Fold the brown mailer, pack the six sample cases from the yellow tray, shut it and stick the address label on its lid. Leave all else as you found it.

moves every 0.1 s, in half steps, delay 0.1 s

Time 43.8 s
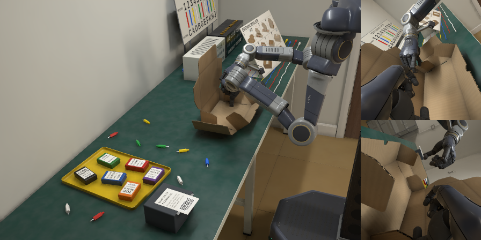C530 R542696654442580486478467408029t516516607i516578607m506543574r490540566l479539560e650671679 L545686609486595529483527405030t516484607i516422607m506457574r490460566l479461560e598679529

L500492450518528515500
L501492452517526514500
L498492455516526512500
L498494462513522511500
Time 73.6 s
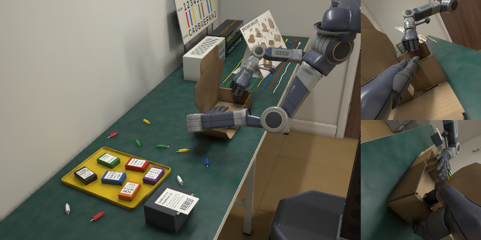C530 R558707656465593505459490410016t515527623i522559623m506560622r489544555l478542551e659674676 L533715599530589535469544416028t552394574i527357597m505347602r483355597l460377585e573667530

R503482501495500496500m501505502r500498508l501499504
R500470500492500489500m501503501r500499504
R498462501487500480500i500502500r500500503l500500502 Lt502501501l499502502
R496454502483500473500m500501500e453458548 Lt501501501
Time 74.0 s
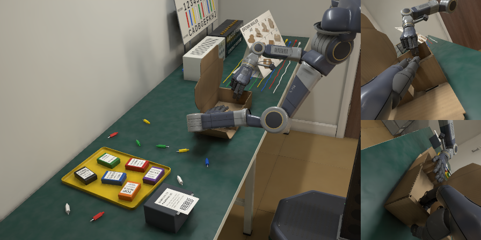C530 R558703656469595502458488410030t515523624i523569625m506569625r490540564l478540556e657672679 L533714599530589535469544416029t553395574i527357597m505347602r483355597l461377586e573667530

R493450499484500470500 L508504498t500501501
R489450488488500470500l500500502 L510484497
R482460462499500473500 L509460495497498499500t499500501
R471480430515500478500 L504434491498492508500t501499500l500499500
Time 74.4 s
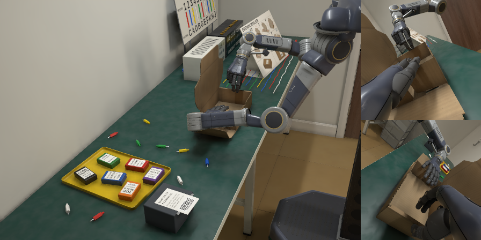C530 R557693655490599491456487411031t515523624i523570625m506570625r490540566l478540558e645663688 L533713599531589534469543415029t552396575i527357597m505347602r483355597l460379587e574667530

R468510417525500484500l501499501 L503422485496486514500t502500499l500498498
R474544428524502489500 L501420481497484515500t503500499e528508469
R483568452516502496500 L499426485498484517500t503501499e522504474
R492574481 L500440491499486514500t501500500l501501501e516502484
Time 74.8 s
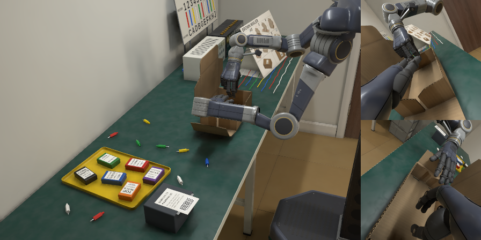C530 R551694640505600505455507411031t515523624i523570625m506570625r490540566l479539560e629657686 L533697596520592534473538412030t556396575i527357597m505347602r483355597l460379587e580669523

R502568499 L502458495499490510500l500498497
R504552503 Lt501500500
R503538501 L502496499t501500500
R502530499
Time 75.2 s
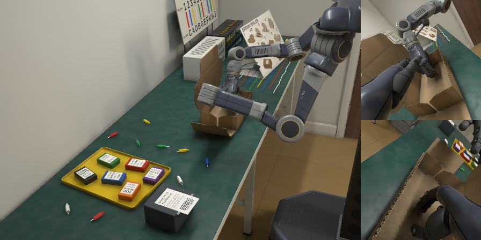C530 R550709638505600508454509411031t515523624i523570625m506570625r490540566l479539560e629660682 L532688594510594534477535409030t557397574i527357597m505347602r483355597l461380589e583670521

R502522499e498500501
Re496498502 Lt498499500
Rm500503501
Ri501504502
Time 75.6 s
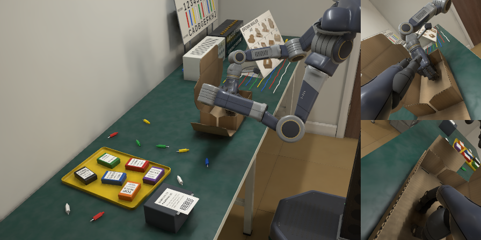C530 R550711637504600507454508411029t515523624i523567624m506568624r490540566l479539560e629660681 L532688594510593534477535409030t557397574i527357597m505347602r483355597l461380588e583670521

Ri501505502 Lt501500500
R505516504504500498500m500504502 Lt503502500i500501501
Ri501506502 Lt517517510i499508510m500505506r500506506
Ri501507502m500504502 Lt520544528i499518517m501519515r501539522l501516511
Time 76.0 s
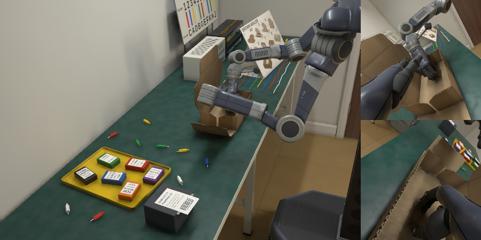C530 R550711637504600507454508411029t515523624i524567625m506569625r490540566l479539560e629661681 L532688594510593534477535409031t559398575i527357597m505347602r483355598l461380588e583670521

R505516504 Lt502572543i498532523m502535520r505586510l510556514
Ri501508502 Lt461588541i498524516m502537516r507594467l517578486
Lt441575522i499517508m501525508r506560448l515560459
Ri501509502m500504502 Lt452544506m500513503l512524462
